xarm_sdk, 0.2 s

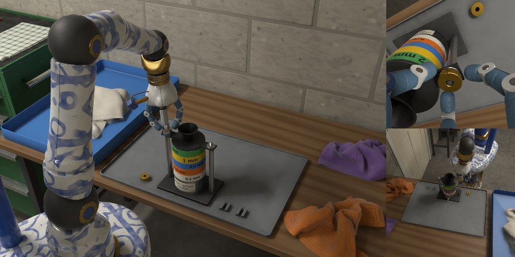R 413 167 196, 3 -6 -100, 52 86 -4, 35, tips 0 -26 146, 20 15 146, -23 9 146. Base. Camera -129 -690 912, 49 65 -58, 79 -61 -3
arm.set_servo_cartesian([413.5, 166.6, 196.3, -177.9, 3.4, 149.0])
arm.set_gripper_position(207)
arm.move_thumb(0.0, -26.3, 146.3)
arm.move_index(19.8, 14.7, 146.3)
arm.move_middle(-23.2, 9.2, 145.9)
base.move(0.0, 0.0, 0.0)

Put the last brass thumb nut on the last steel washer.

arm.set_servo_cartesian([413.6, 166.7, 207.1, -177.9, 3.4, 149.0])
arm.set_gripper_position(218)
arm.move_thumb(0.0, -26.7, 146.2)
arm.move_index(22.4, 13.6, 146.0)
arm.move_middle(-23.0, 12.0, 146.0)
base.move(0.1, 0.0, 0.0)
